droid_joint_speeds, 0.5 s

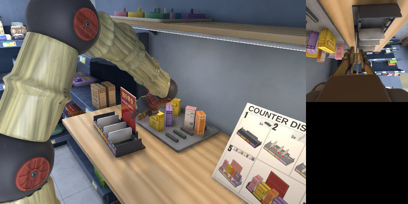R joints -15 1 21 105 65 48 72, 543 328 141, 15 73 -66, -98 21 0, 17. Torso joints 38. Base. Camera 10 -331 565, 63 67 -39, 73 -68 2

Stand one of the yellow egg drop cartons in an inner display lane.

[0.11, -0.19, 0.00, 0.10, -0.19, 0.03, -0.34, 0.57, 0.000, 0.000, 0.000, 0.000]
